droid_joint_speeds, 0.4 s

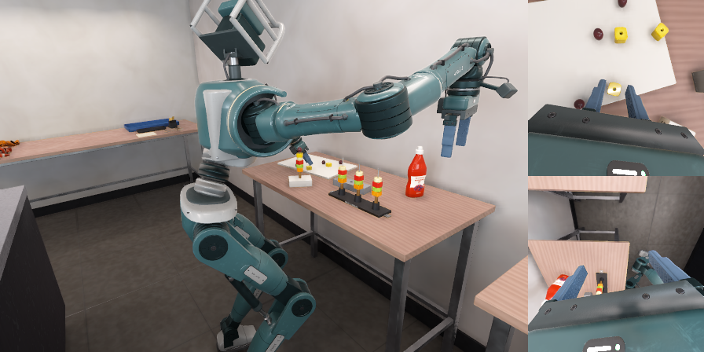R joints 109 64 -91 85 97 -107 82, 468 -409 306, 0 0 -100, -87 -50 0, 110. L joints 93 82 -123 119 -132 43 54, 431 366 54, 50 -3 -86, -6 -100 0, 36. Torso joints 305. Base. Camera -161 -979 518, 24 91 -34, 96 -28 -6

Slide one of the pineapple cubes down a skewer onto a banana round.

[0.00, 0.00, 0.00, 0.00, 0.00, 0.00, 0.00, 0.00, -0.03, -0.02, -0.01, -0.03, -0.03, -0.03, 0.03, 0.67, 0.000, 0.000, 0.000, 0.000]
